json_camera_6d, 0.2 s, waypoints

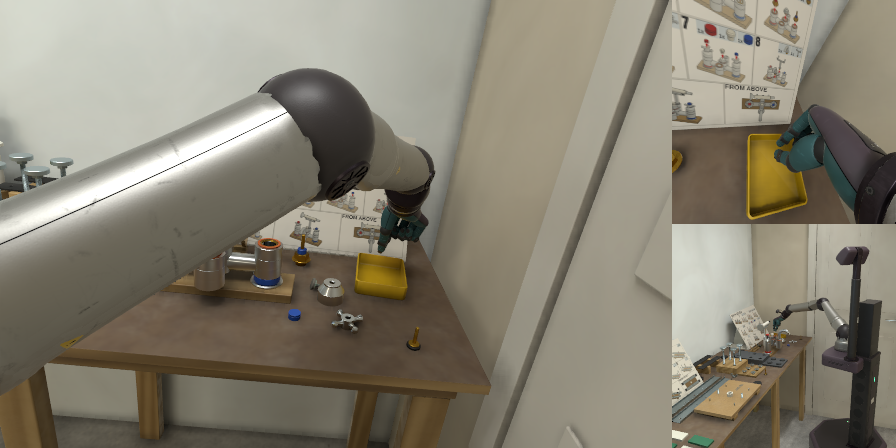R 100 42 835, -31 80 50, 55 -28 79, 0, tips 14 35 125, 17 54 126, 6 43 71, -10 40 63, -21 40 57. Base. Camera 407, 12 -92 -36
{"arm": {"position": [0.100, 0.042, 0.835], "rotation": [-0.777, -0.523, 0.350, 0.545, -0.281, 0.790], "gripper": 0.000, "thumb": [0.014, 0.035, 0.125], "index": [0.017, 0.054, 0.126], "middle": [0.006, 0.043, 0.071], "ring": [-0.010, 0.040, 0.063], "little": [-0.021, 0.040, 0.057]}, "base": [0.000, 0.000, 0.000]}

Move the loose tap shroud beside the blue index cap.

{"arm": {"position": [0.059, 0.065, 0.790], "rotation": [-0.827, -0.496, 0.266, 0.454, -0.309, 0.836], "gripper": 0.046, "thumb": [0.015, 0.003, 0.124], "index": [0.016, 0.088, 0.126], "middle": [0.006, 0.043, 0.074], "ring": [-0.010, 0.040, 0.064], "little": [-0.021, 0.040, 0.059]}, "base": [0.000, -0.001, 0.000]}
